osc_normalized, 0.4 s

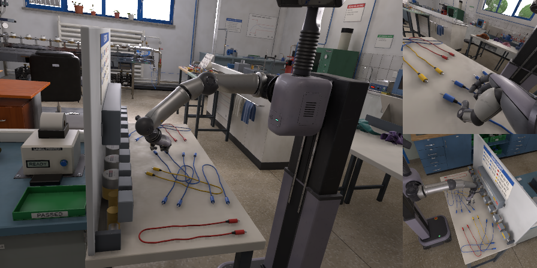R 516 -209 887, 10 -52 -85, -98 -20 0, 12, tips 14 22 90, 14 57 91, 5 37 62, -8 34 56. Base. Camera 676 892 1352, -28 -90 -32, -96 26 10

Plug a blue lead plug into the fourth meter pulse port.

[0.027, -0.160, -0.142, -0.004, -0.013, 0.121, 0.71, 0.000, 0.000, 0.000, 0.000, 0.000, 0.000, 0.000, 0.000, 0.000, 0.000, 0.000, 0.000, 0.000, 0.000, 0.000]
